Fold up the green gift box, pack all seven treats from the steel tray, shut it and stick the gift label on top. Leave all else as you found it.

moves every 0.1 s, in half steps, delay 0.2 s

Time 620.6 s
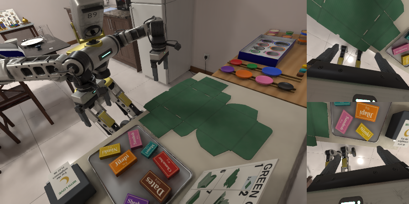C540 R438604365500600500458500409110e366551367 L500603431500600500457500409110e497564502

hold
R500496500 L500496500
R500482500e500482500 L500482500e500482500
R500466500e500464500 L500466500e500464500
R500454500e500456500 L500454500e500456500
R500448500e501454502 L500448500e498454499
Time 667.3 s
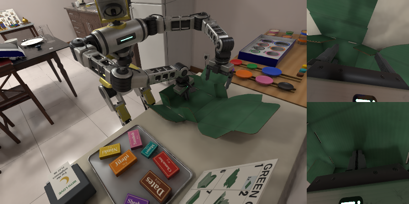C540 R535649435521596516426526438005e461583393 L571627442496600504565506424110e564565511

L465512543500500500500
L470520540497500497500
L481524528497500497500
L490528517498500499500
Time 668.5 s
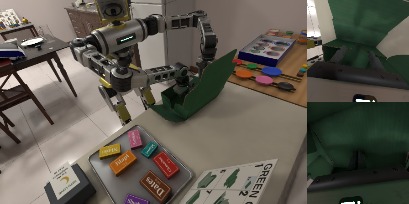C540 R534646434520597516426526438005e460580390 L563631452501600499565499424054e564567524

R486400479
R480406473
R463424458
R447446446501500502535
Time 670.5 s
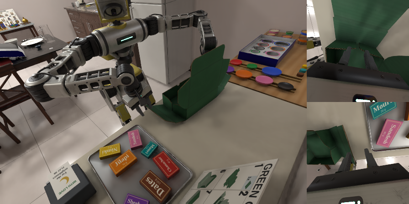C540 R482621384520597517426526438040e399569367 L563632452501600499565498424039e564566524

R504500499
hold
hold
hold
R502532499
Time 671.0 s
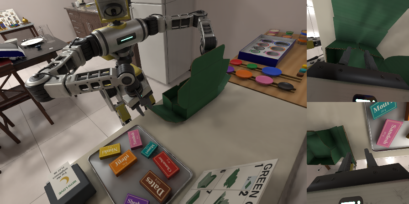C540 R482621384520597517426526438040e399569367 L563632452501600499565498424039e564566524

R504562501
R515552510 L497516505503500503500
R529522523
R543494534
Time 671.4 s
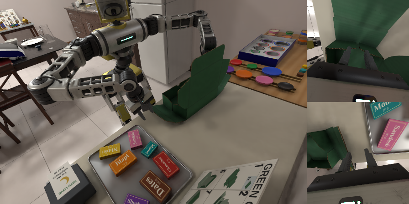C540 R483630385520597517426526438039e401572367 L563632452501600499565498424040e564566524

R551476540
R554464543
R554464543500500500523
R551474542
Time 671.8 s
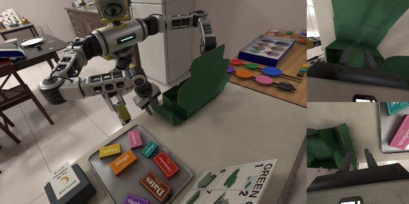C540 R493625393520597517426526438040e412571366 L563632452501600499565498424040e564566524

R549484540500500500537e554486507
R546494537499500502500
R546504537497500503508
R543516535497500503500
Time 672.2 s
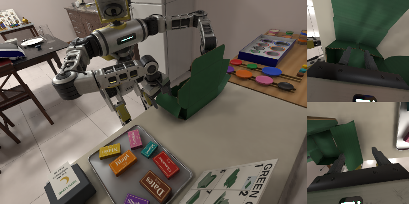C540 R503621402519597517426526438082e425569368 L563632452501600499565498424040e564566524

R538526531497500503500
R530532525
R524534520
R519534515499500502500
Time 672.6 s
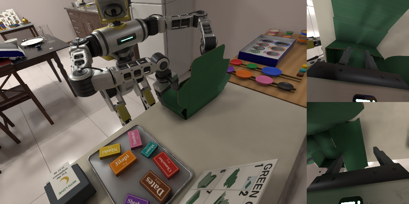C540 R512626409518597514426523437090e436571372 L563632452501600499565498424040e564566524

R513530511495500504500
R515526510487500504500
R519526509476502505487
R519524507470502504500
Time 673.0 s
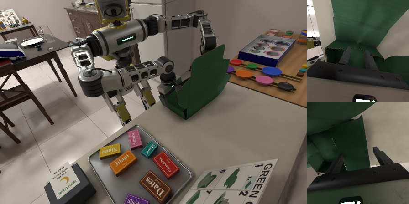C540 R515632412516598509425518436090e442573375 L563632452501600499565498424040e564566524

R511532501468502505478
R507536496471502502500
R505536495476502496487
R500538492479500493500
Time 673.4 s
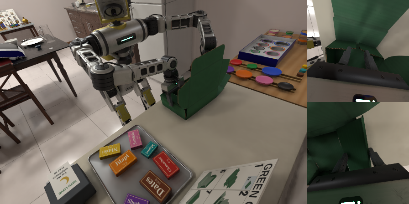C540 R518636413515598488424504435063e451571380 L563632452501600499565498424039e564566524

R500530492482500488489
R497524490486500487500
R495520489487500489490
R495514489487500491500
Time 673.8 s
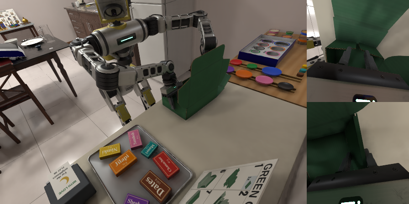C540 R517644411523594473424500435030e452573381 L563632452501600499565498424039e564566524

R495506491490500493490
R493504490495500495489
R493504490498500499492
R493504490499502502500
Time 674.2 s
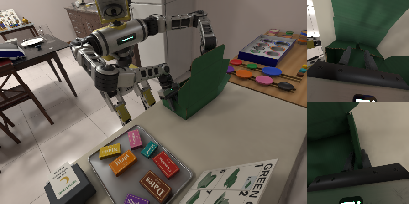C540 R517645410529591469424501435020e450573380 L563632452501600499565498424039e564566524

R496500493499502504492
R496500493497502505492
R501498498498500501495
R501498498500500500495
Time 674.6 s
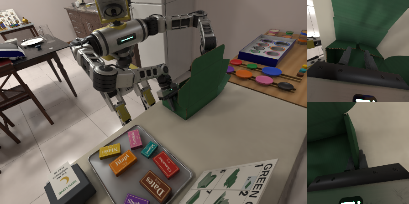C540 R516645409528591468424500435009e450573380 L563632452501600499565499424039e564566524

hold
hold
R502510499500500500507
R502520499
R502526499
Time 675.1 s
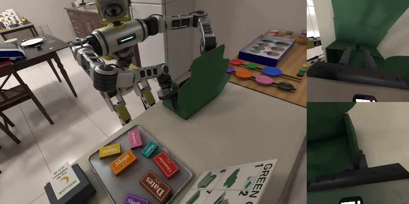C540 R516645409528590468424500435009e450573380 L563632452501600499565498424039e564566524

R502534499
R500534500
R500534500
R500536500
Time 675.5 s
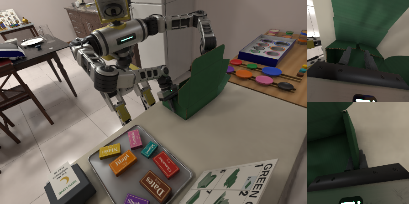C540 R516647409528590467424500435010e450574380 L563632452501600499565498424040e564566524

R502538499500500500514
R502538499
R501538498499500498495
R501538496
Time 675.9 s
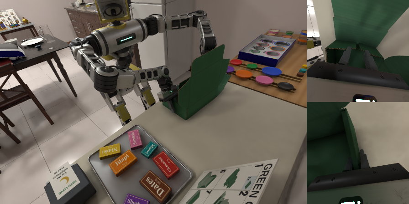C540 R516648409527591469424501435024e450575380 L563632452501600499565498424040e564566524

hold
hold
R503522497 L502476506501510504500
R503508497 L507436510497522505500
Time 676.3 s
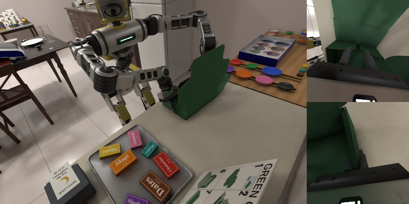C540 R516648409527591470424501435010e450575380 L563632452501600499565498424040e564566524

R505504496 L524422518492536502500
L539436535490548503500
L557462548489554505500
L568486556487554506500
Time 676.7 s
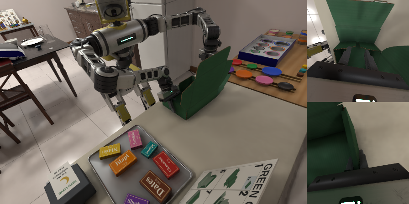C540 R516647409527591469424501435010e450574380 L567618457498600494543495410040e562563532

L571498559487554504500
L571502561488554503500
L567510560488554503500
L561524560488554503500
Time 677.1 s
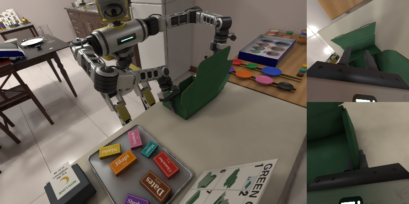C540 R516647409527591469424501435010e450574380 L583616470490599487503487401040e559565543

L549546555488554503500e495506512
L536566546488552501500e498508507
L515578525492536500500e500512500
L493572498498518499500
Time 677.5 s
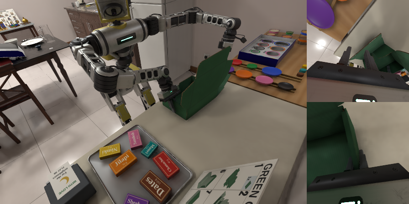C540 R516647409527591469424501435010e450574380 L594625482481597483465477409040e557566546

L474532474499510498500
L459488460499508498500
L454464455497508497500
L451456454497512497500
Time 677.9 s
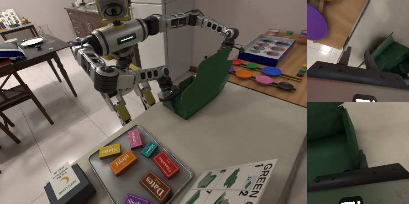C540 R516647409527591469424501435010e450574380 L589632478480597483455476414040e558568545

L452458455497520497500
L454464455495526497522
L457474458495528497500
L461484457495528495530
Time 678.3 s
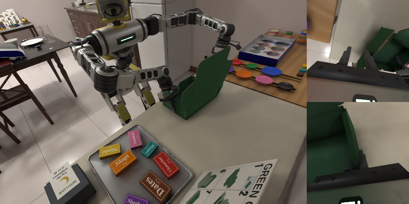C540 R516647409528591469424501435010e450574380 L578623468481597483443475422052e559566543

L463496457496526495500
Re503504503 L462506455498522494509e510494468
L462518461499514496500
L463526467501504498500
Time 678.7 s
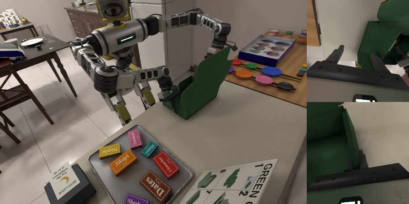C540 R516647409528591469424501435010e450574380 L569621459482597484428476435090e561566537

L470534475
L476534480502500499500
L481532485501502498500
L486530487503502495500
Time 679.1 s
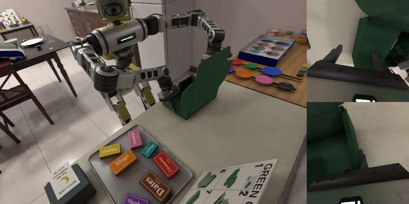C540 R516647409527591469424501435010e450574380 L563628453483597485426478436090e562567532

L487528485502498485500
L489528482499496475486
L492528486498498471500
L497526490499498469487
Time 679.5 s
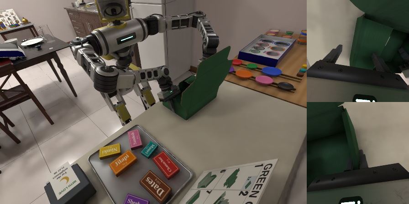C540 R516647409528591469424501435010e450574380 L559634450494599486425486436076e563568529

L502526493497498474500
L505528496492500479487
L508530500489500482500
L511530503487500485489
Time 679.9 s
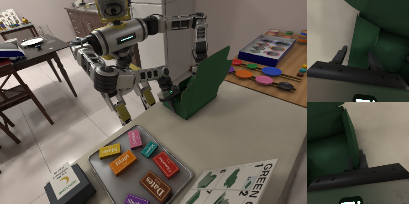C540 R516647409528591469424501435010e450574380 L559639448514597482424499435050e563570527

L514528504486500487500
L514524504487500489490
L514514504488500489500
L512506505491500490489
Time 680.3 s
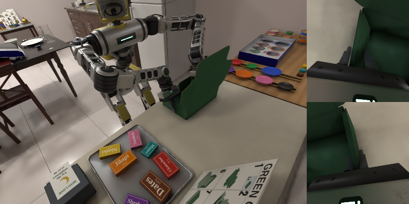C540 R516647409528591469424501435010e450574380 L561644448523593472424499435030e562573532

L512504507
L515508508501498496490
L513506509
L512504507503500497490
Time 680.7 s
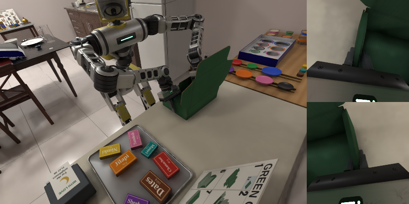C540 R516647409528591469424501435010e450574380 L562644449526590466424498435020e561573535

L510504505503500497491
L507502502503500497493
L507502502503500497493
L502502501502500499495
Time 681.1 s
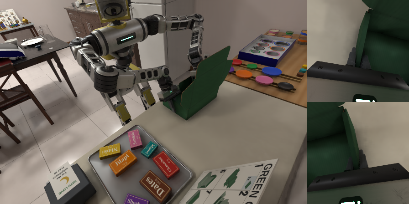C540 R516647409528591469424501435010e450574380 L563644450527590467424499435009e561573535

L502502499500500500495
Le501494498
hold
hold
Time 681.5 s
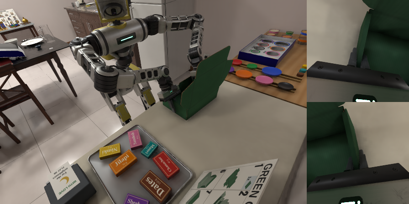C540 R516647409528591469424501435010e450574380 L563644450528590467424500435009e561572535

L502512499500500500507
L502524499
L502532499
L500534500
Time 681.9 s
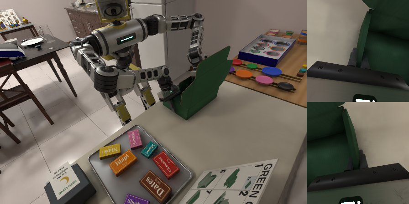C540 R516647409528591469424501435010e450574380 L563645450528590467424500435010e561572535

L500536500
L501534502
L501536502
L501536502501500502515
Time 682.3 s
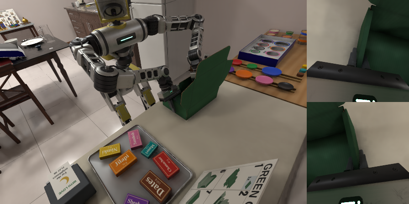C540 R516647409528591469424501435010e450574380 L563647449528590467424500435010e561573534

hold
L502534501500500500486
hold
L504534501
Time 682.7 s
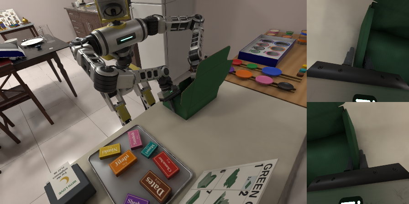C540 R516647409528591469424501435010e450574380 L563648450526591468424499435023e562573533

L504534499
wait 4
R502506499 L504516499
R502502499498500501497 L504500499497500497497
R504500499 L506496498495500497497
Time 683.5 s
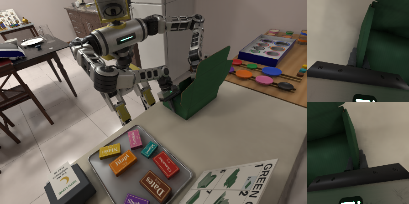C540 R516647409528591469424501435010e450574380 L563648450526591469424500435010e562573533

R499498496 L501496496
R481500485 L481496483497500497497
R460500470500500500500 L460496470497498497500
R452500464500498500500 L450498464
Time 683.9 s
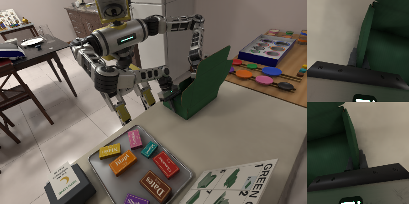C540 R516647408528590468424500435009e449574379 L563647449526591469424500435009e562574532

R455502467 L453500468498498499500
R474502480 L472500481
R492502494501500502513 L492500494498500499513
hold
